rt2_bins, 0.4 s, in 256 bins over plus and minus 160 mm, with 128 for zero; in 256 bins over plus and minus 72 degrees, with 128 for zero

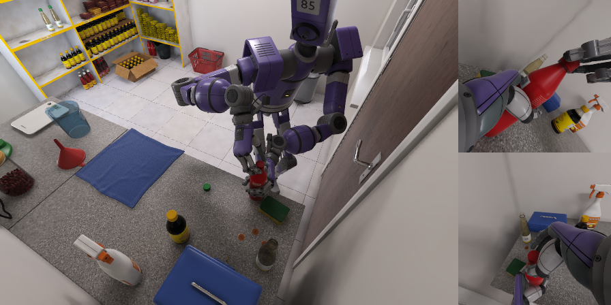R 471 -343 1079, 38 44 -81, 71 -70 -5, 38, tips 15 20 124, 24 73 125, 6 73 125, -10 41 66. L 476 -375 967, 19 -97 -14, -98 -19 0, 14, tips 15 -31 123, 22 -67 124, 4 -52 124, -13 -58 119. Camera 841 -563 1632, -62 20 -76, 30 95 0

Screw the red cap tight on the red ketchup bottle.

0 128 128 128 128 128 130 158 128 130 128 128 126 128 128 126 128 128 128 128 128 128 128 128 128 128 255 129 124 126 128 131 127 128 129 128 128 128 128
